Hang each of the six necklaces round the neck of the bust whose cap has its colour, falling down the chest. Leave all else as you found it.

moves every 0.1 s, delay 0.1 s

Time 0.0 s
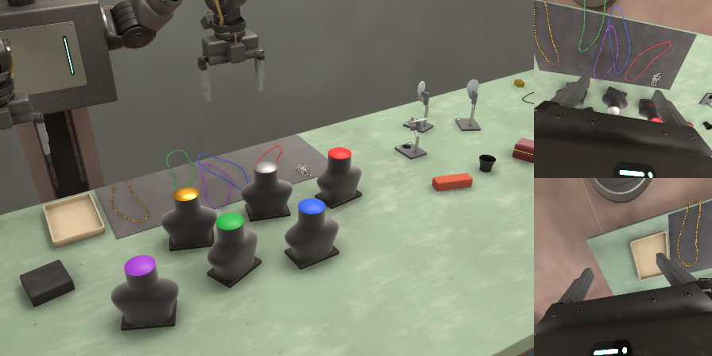C532 R367637494500600500592500539110e313531508 L479619527500600500592500539110e478544589

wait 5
L499500500500502500500
L497502499500505500487
L493505497500512500500
L489509495500521500480
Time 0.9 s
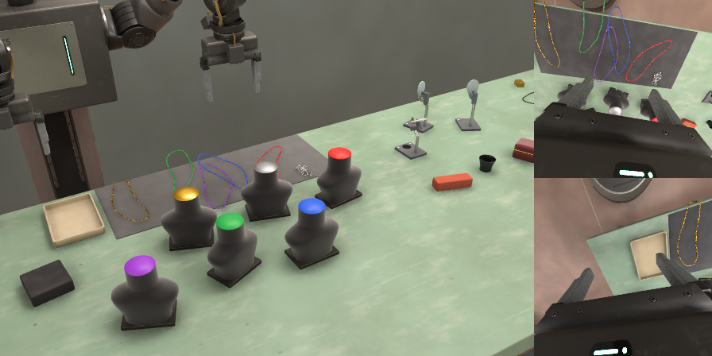C532 R367637494500600500592500539110e313531508 L479620527500600500594500535097e478544589

L484514492500531500500
L481517491500538500475e497501490
L479519490500542500500e495500488
L477519490500543500479e497504486
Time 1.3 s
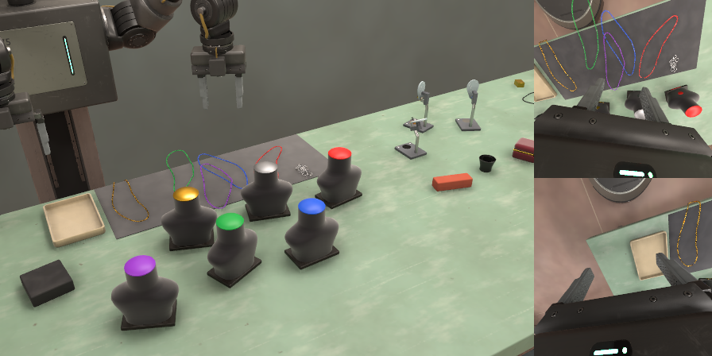C532 R367637494500600500592500539110e313531508 L472626524500600500599500490058e478545586

L476519489500543500500e499507484
L476520488500543500487e503513482
L474523488500544501500
L472524487500543501494
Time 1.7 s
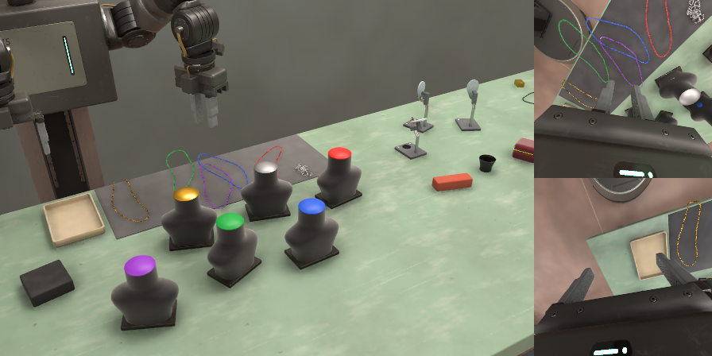C532 R367637494500600500592500539110e313530508 L462634519500600500575500434031e477547579

L470526486500543500500e497515475
L468526485499543500500
L467528484499543500500
L465530484500544500500
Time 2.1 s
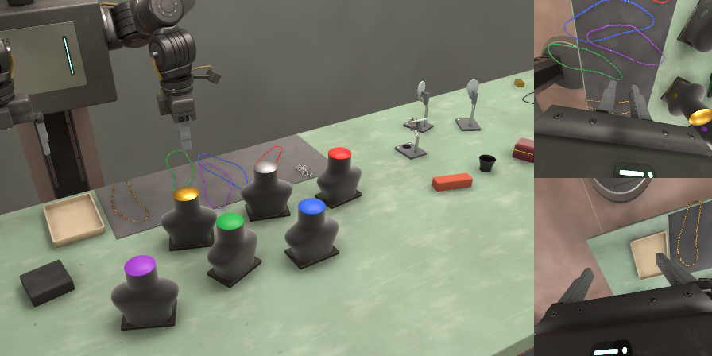C532 R367637494500600500592500539110e313531508 L449645514500600500523500403024e475553569

L464531484500543500500
L463531483500544501500e478512466
L465529483500542501500e477511468
L468527485500539500500e477512470
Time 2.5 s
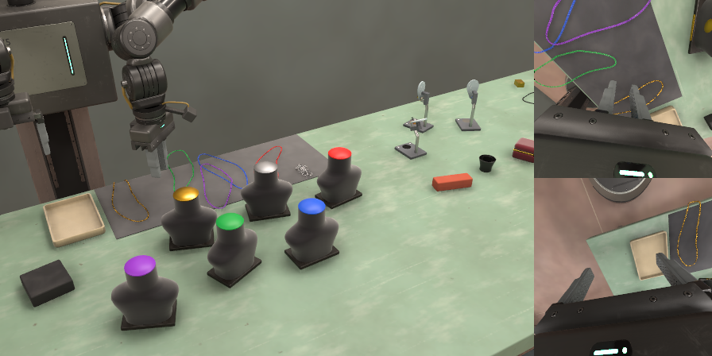C532 R367637494500600500592500539110e313531508 L435657507500600500462500407024e467558555

L474523488499532500500e480511476
L480517491499524500500
L488510495499514501500
L494505498500507500500
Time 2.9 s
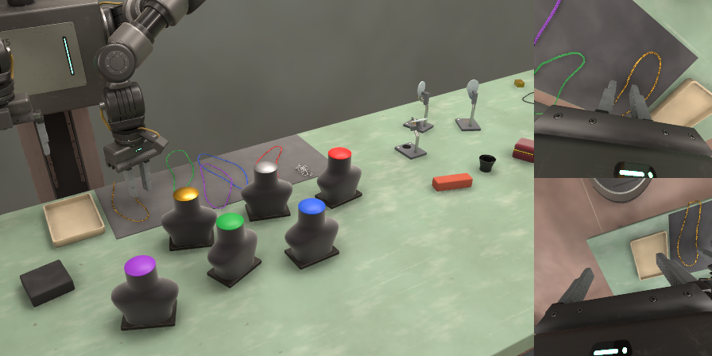C532 R367637494500600500592500539110e313531508 L424666503500600500428500431024e458563545

hold
L500500500500501500500
hold
hold
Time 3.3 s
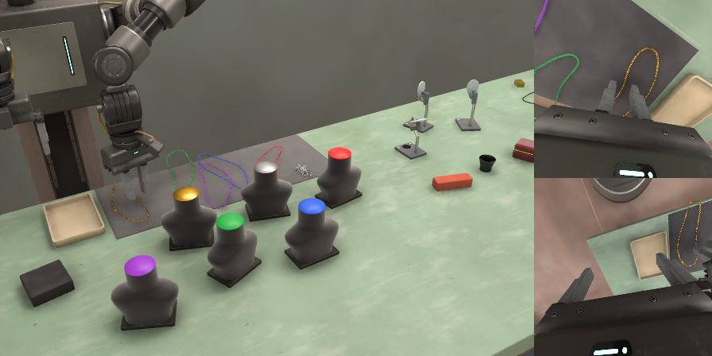C532 R367637494500600500592500539110e313531508 L424667503500600500425500434024e457563543

hold
hold
hold
hold
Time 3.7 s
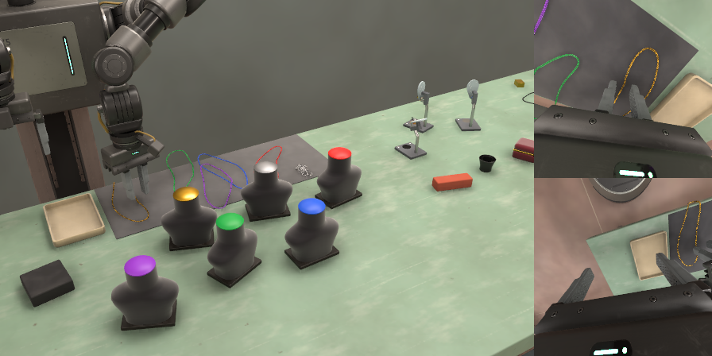C532 R367637494500600500592500539110e313531508 L424667503500600500425500434024e457563544

hold
L500501499
L500503498
L499505497
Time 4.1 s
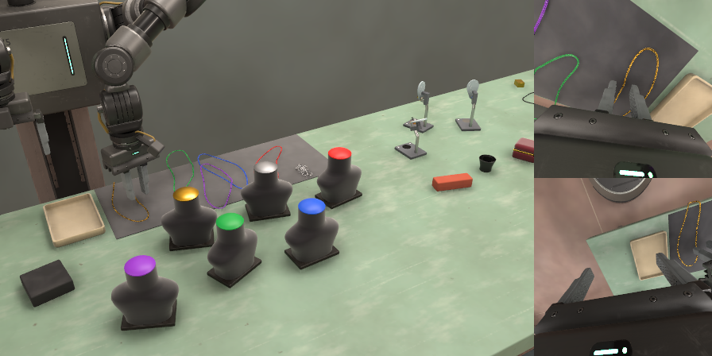C532 R367637494500600500592500539110e313531508 L424667503500600500425500434024e457564544

L499505497
L500505498
L500505498
L500506498e504510497
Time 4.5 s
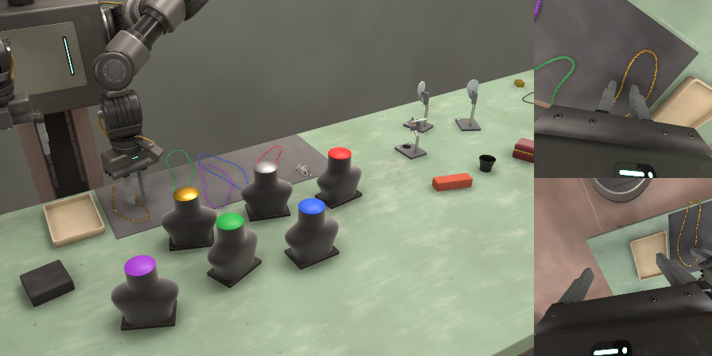C532 R367637494500600500592500539110e313531508 L423669501500600500425500434024e456565542

L500505499e506512498
L500506499e505511498
L500505500
L500505500
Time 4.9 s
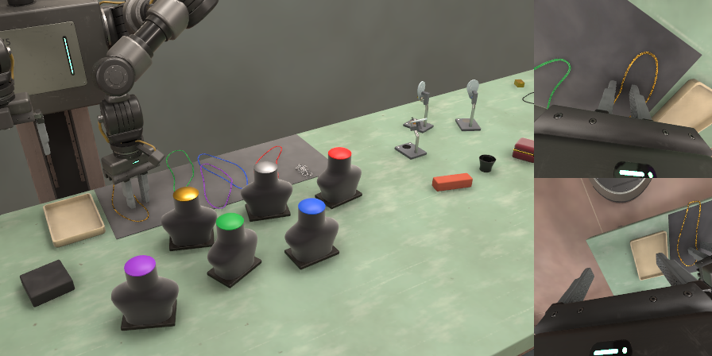C532 R367637494500600500592500539110e313531508 L423672501500600500425500434024e458569541

L500500500
hold
hold
hold
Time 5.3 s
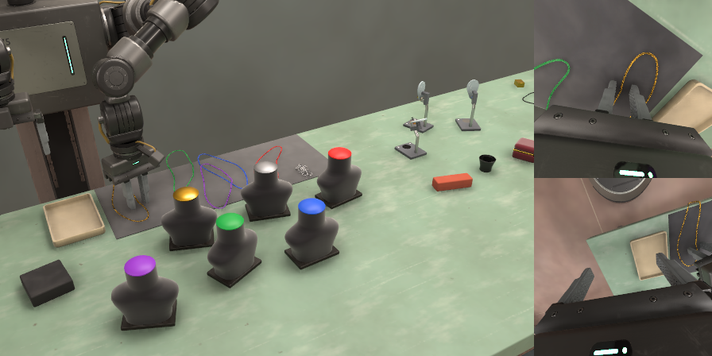C532 R367637494500600500592500539110e313531508 L423672501500600500425500434024e458570541

hold
hold
L500500500500500500475
hold
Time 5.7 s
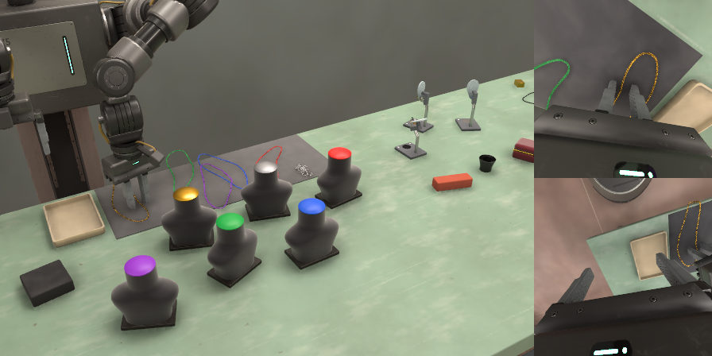C532 R367637494500600500592500539110e313531508 L423672501500600500425500434024e458570541

hold
hold
hold
hold
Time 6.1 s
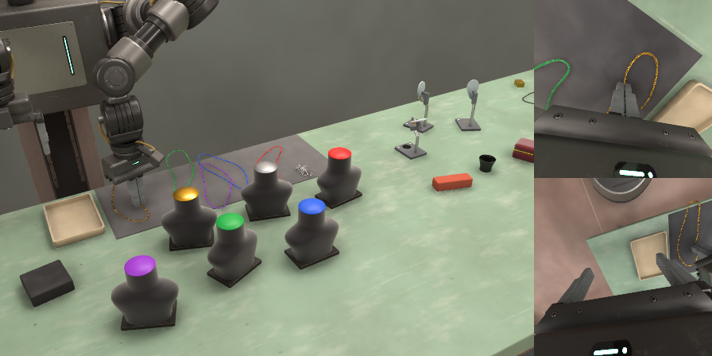C532 R367637494500600500592500539110e313531508 L423672501500600500425500434000e458570541

hold
hold
hold
hold
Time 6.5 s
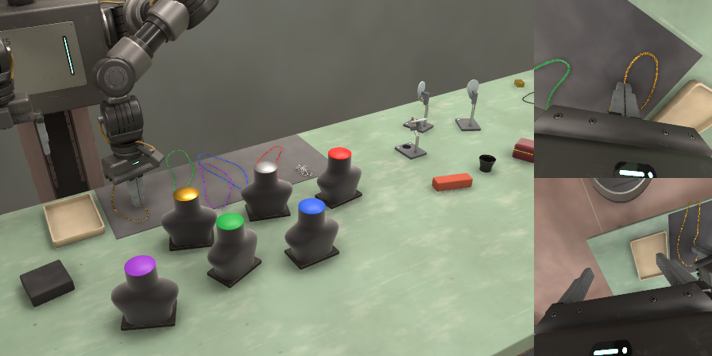C532 R367637494500600500592500539110e313531508 L423672501500600500425500434000e458570541

L500499501
L500497501
L501491500499499500500
L502484499498497500500
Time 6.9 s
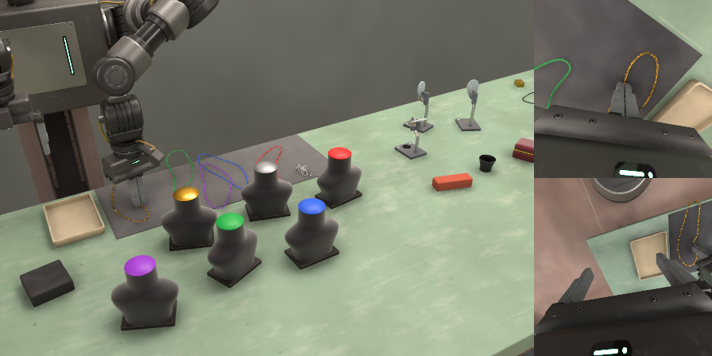C532 R367637494500600500592500539110e313531508 L424671501500600500425500434000e458569541

L506475498495493501500
L510467497492489501500
L516461496489483502500
L521457494486479502500
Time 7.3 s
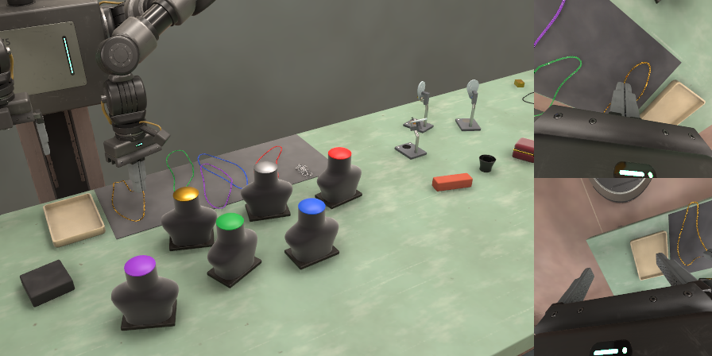C532 R367637494500600500592500539110e313531508 L426660500499600492434493426000e462564547

L526454493483477503500e524479540
L529455493482477504500e523482542
L532457493482476506500
L534461492483477507500
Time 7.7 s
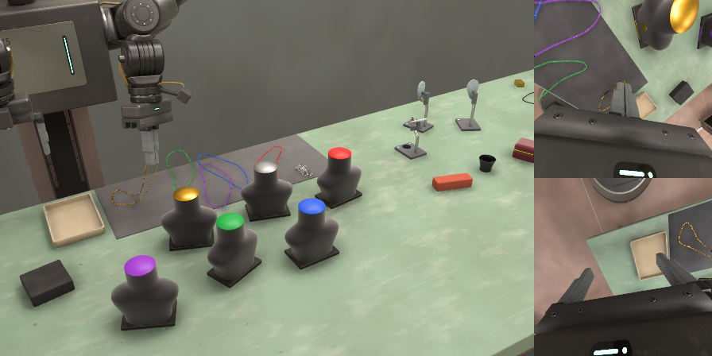C532 R367637494500600500592500539110e313530508 L437642497500595468462471412000e472556562

L536467489483479507500
L536472484483480508500
L530481480484483508500
L523487478486487506500
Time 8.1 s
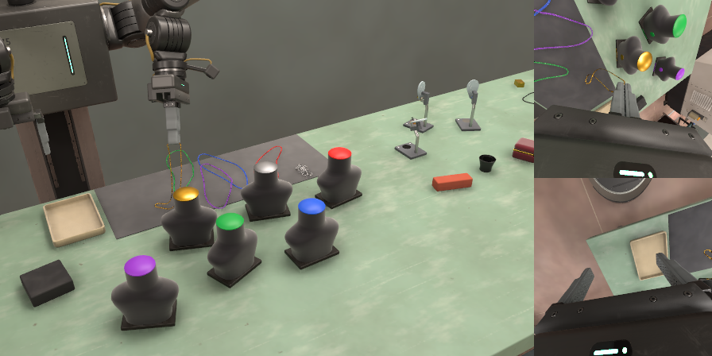C532 R367637494500600500592500539110e313531508 L451629491502585447493447415000e482557577

L515493481490492503500e506507504
L508494484493496502500e502503500
L502497490496499501500
L500499495
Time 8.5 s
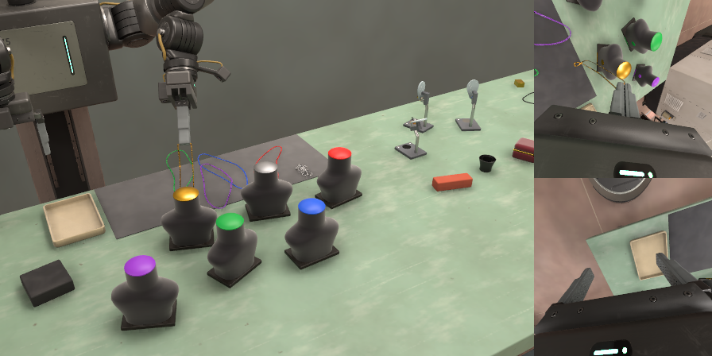C532 R367637494500600500592500539110e313530508 L457626484503578437504437422000e485560579

L500500498499500500500
hold
hold
hold
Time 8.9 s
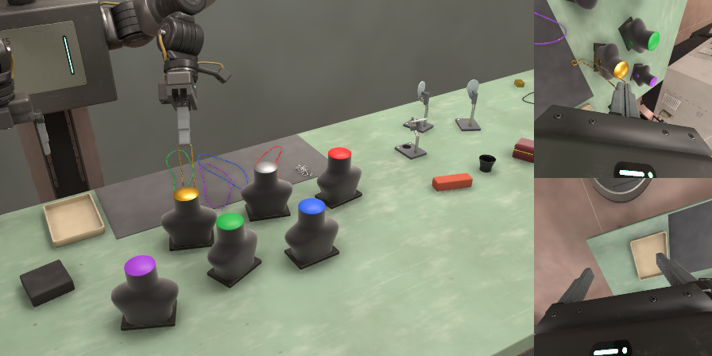C532 R367637494500600500592500539110e313530508 L457626483503577436504436423000e486561579

hold
hold
hold
hold
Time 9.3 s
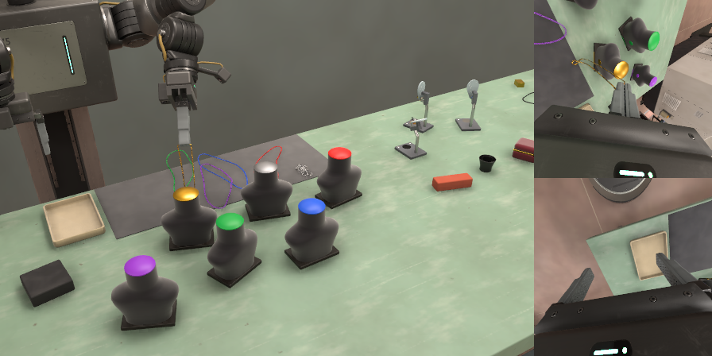C532 R367637494500600500592500539110e313530508 L457626483503577436504436423000e486561579

L500502500
L500505499
L500513495
L501520491
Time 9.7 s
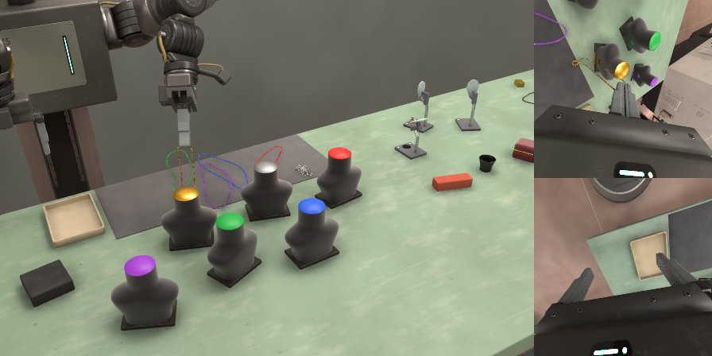C532 R367637494500600500592500539110e313530508 L457627483503577436504436423000e486561579

L501524485
L501523480
L501517475
L502511473
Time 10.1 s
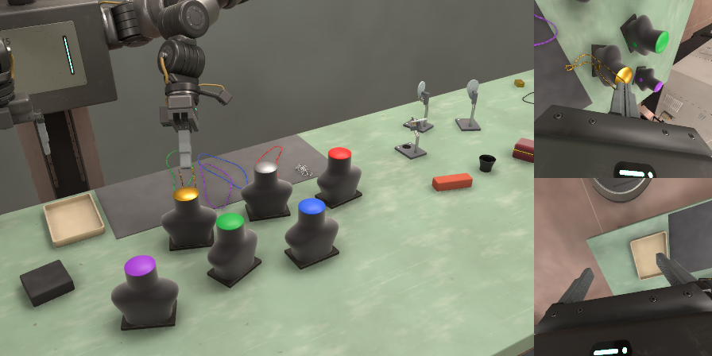C532 R367637494500600500592500539110e313530508 L457636476503577436504436423000e485566573

L501507471e488504478
L501505472
L501506474
L500506478
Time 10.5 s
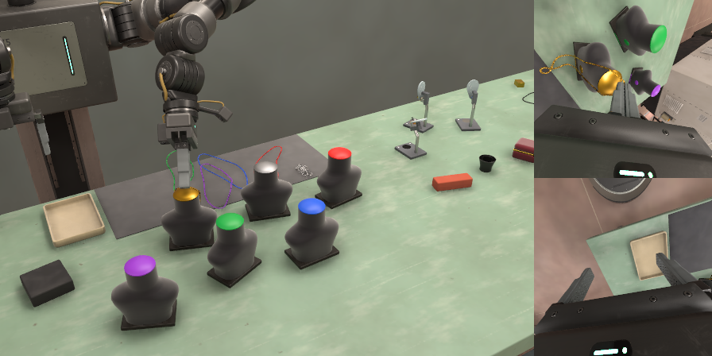C532 R367637494500600500592500539110e313531508 L457639464503577436504436423000e481569564

L500505485
L500503493
L500501498
hold
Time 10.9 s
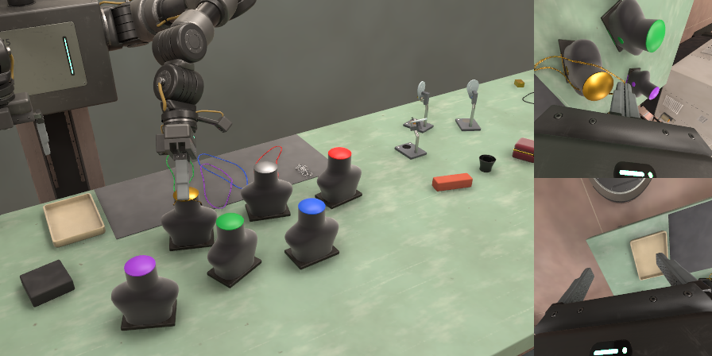C532 R367637494500600500592500539110e313531508 L457642459503577436504436423000e478571558

hold
hold
hold
hold
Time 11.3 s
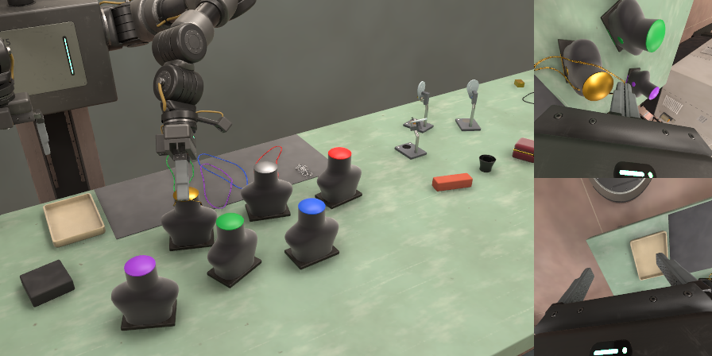C532 R367637494500600500592500539110e313531508 L457642459503577436504436423000e478571558

hold
hold
L503501500500497502500
L508502501500493505500
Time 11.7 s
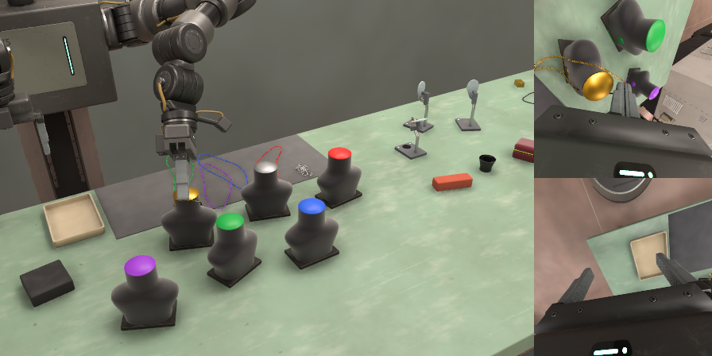C532 R367637494500600500592500539110e313531508 L457642459503577436505436423000e478571558

L517505503500485512500
L524508505501477518500
L527510511502471522500
L524510517502467524500e512510512
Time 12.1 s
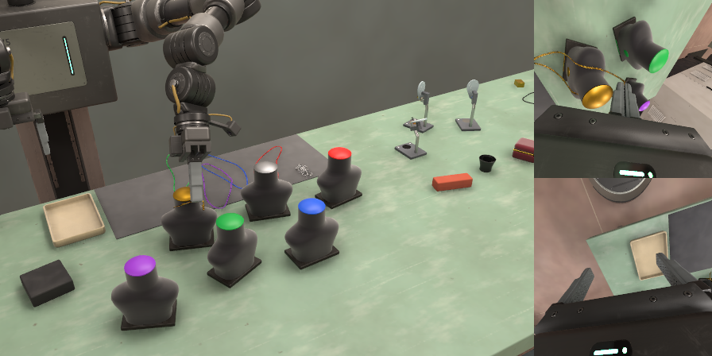C532 R367637494500600500592500539110e313531508 L465644460504578438535441427000e480575560

L517508522503467524500e512508514
L509506524504469523500e510505513
L502504526505469522500e508503512
L494502525505470520500e505501508
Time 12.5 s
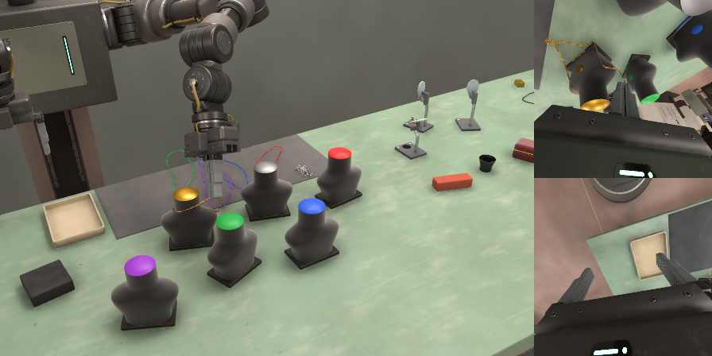C532 R367637494500600500592500539110e313530508 L471647469504583445580464451000e485579565

L486499523506471518500e501498503
L481498518506474515500e498496499
L483497512504482511500
L490499506502490507510
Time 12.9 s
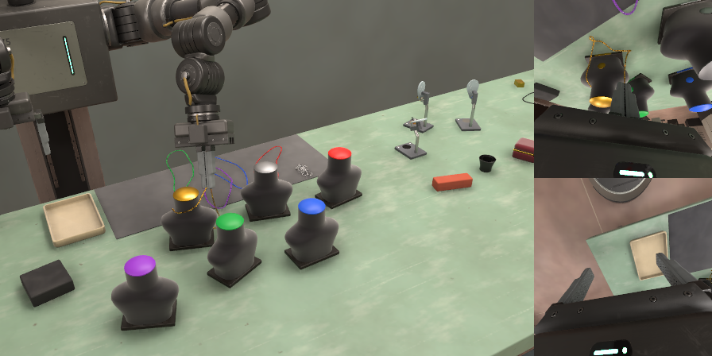C532 R367637494500600500592500539110e313531508 L466647478503588453598488485000e486578567

L496499503501496503509
hold
hold
hold
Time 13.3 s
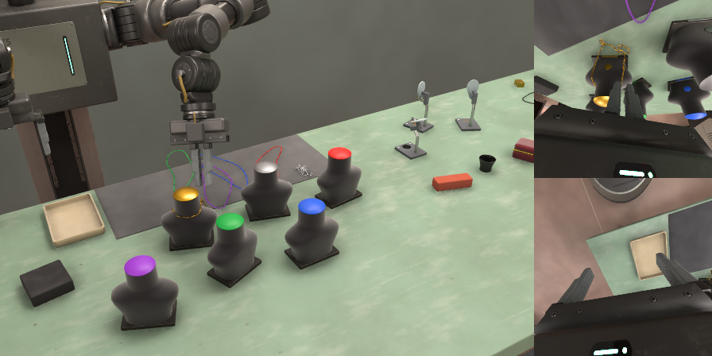C532 R367637494500600500592500539110e313531508 L464647479502589454599492490009e486578566

hold
hold
hold
hold
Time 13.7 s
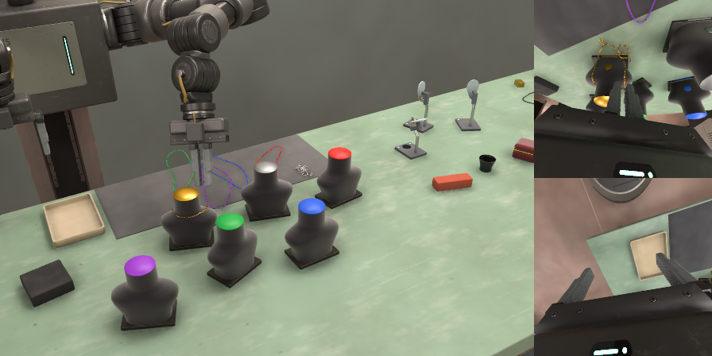C532 R367637494500600500592500539110e313531508 L464647479502589454599492490009e486578566

hold
hold
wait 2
L500498500
L499495501500499500505
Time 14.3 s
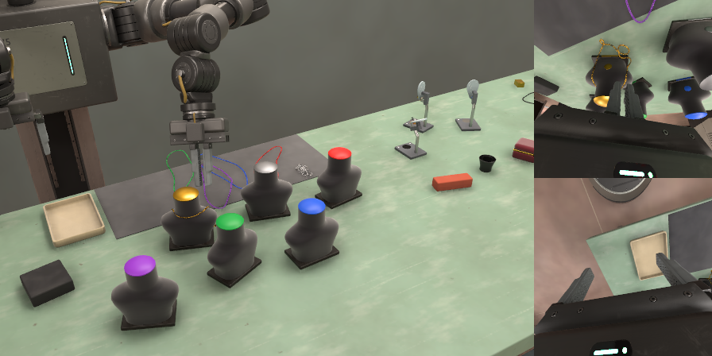C532 R367637494500600500592500539110e313531508 L464647479502589454599492490009e486578566

L497489503501499501500
L494485509502498501509
L489490521505495502500
L482501534508493503505
